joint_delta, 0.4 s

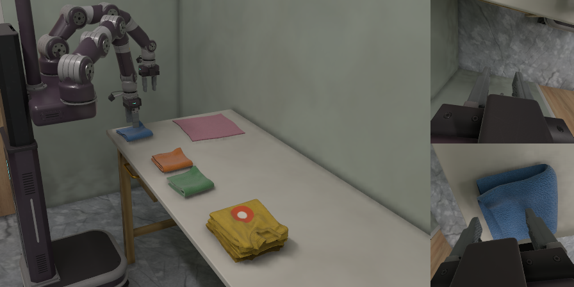R joints -46 68 -4 96 -7 22 52, 365 109 831, 1 -6 -100, 0 -100 6, 76. L joints 13 41 36 58 0 45 -102, 530 295 921, -1 0 -100, -100 -2 1, 39. Torso joints 773. Base. Camera -296 -1791 1648, 46 78 -42, 87 -50 3

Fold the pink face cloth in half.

R504487500512526497456497 L496505498496500501504500 B500500500
